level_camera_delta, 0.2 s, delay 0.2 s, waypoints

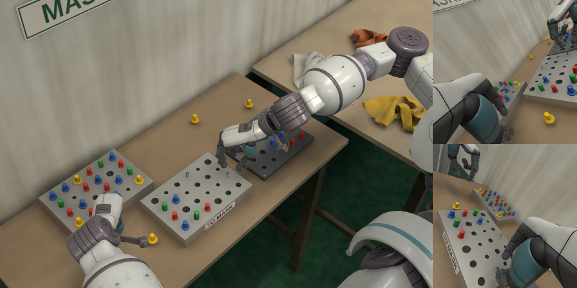R 61 1108 987, -11 99 2, -97 -11 19, 11, tips 21 36 154, 23 80 155, 9 55 93. L -236 1087 752, -3 97 23, 13 24 -96, 11, tips 21 -36 153, 23 -80 155, 9 -54 93. Base. Camera 2031, 1 72 69, 100 -1 0

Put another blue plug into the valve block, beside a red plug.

R563500578500500502501t500499500i500500500m500500499 L500500501499499500499t500500500i500500500m500500500 B500500500
